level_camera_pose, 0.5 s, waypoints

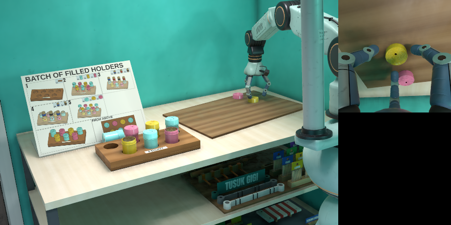R 360 554 1815, 0 100 0, -99 0 13, 68, tips 0 -42 147, 36 21 147, -36 21 146. Base. Camera 602, -2 33 95, 100 5 0
R590638704500600500401500513068t500500500i500500500m500500500 B500500500

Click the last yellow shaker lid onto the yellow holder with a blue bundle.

R588644704500600500401500513053t500509500i493496500m506496501
